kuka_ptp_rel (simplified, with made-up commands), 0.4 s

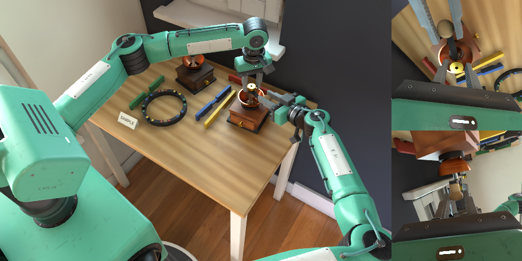R joints 79 35 -89 80 -20 33 -83, 723 -22 164, 20 96 -21, -98 21 2, 29. L joints 94 11 -89 58 93 -93 -78, 736 46 163, -1 -1 -100, -82 58 0, 36. Torso joints 558. Base. Camera 90 -375 908, 40 47 -79, 67 -74 -9

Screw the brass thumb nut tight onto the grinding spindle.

R: PTP_REL {A1 -0.10, A2 -0.04, A3 0.03, A4 -0.03, A5 0.00, A6 -0.02, A7 -0.09}
L: PTP_REL {A1 0.64, A2 -0.17, A3 -1.35, A4 -0.26, A5 1.19, A6 0.28, A7 47.18}
